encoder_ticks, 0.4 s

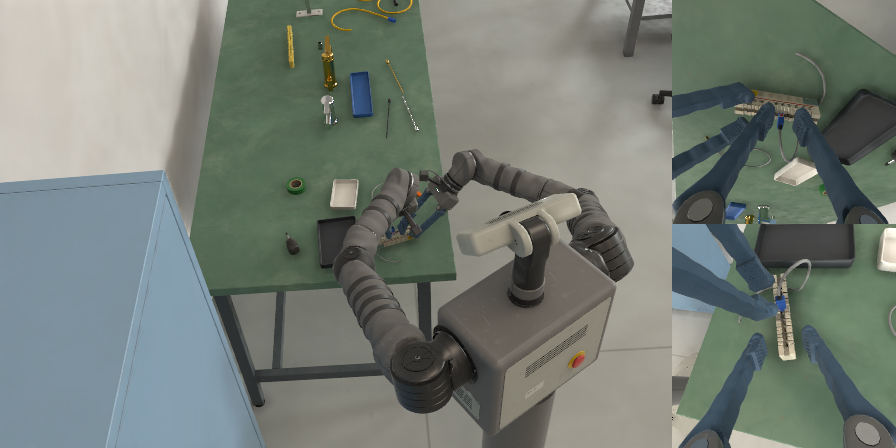R joints 47 39 -49 72 -106 75 -82, 641 -189 50, 20 68 -71, 96 -29 0, 46. L joints 79 -8 -93 53 -135 86 -158, 640 -126 74, 26 -5 -96, 29 96 2, 24. Camera -597 711 1758, 60 -31 -74, -56 -82 -10
2583,2495,1491,2873,843,2902,1109,46,2947,1960,986,2650,513,3027,254,24

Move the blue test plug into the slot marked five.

2590,2611,1524,3025,861,2956,1174,60,3029,2073,989,2901,515,3120,338,60
